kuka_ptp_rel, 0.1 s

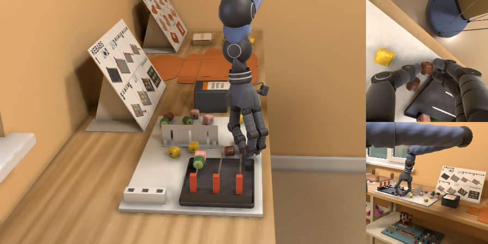R joints 97 23 -107 123 -67 5 45, 531 28 40, -15 12 -98, -78 59 20, 22, tips 0 -22 176, 15 22 178, -15 22 178. Torso joints 712. Base. Camera 147 1182 651, 41 -82 -40, -90 -43 -4

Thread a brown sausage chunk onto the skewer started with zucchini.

PTP_REL {A1 0.46, A2 -0.14, A3 0.22, A4 0.32, A5 -0.29, A6 0.21, A7 0.01}
GRIP(7.0)
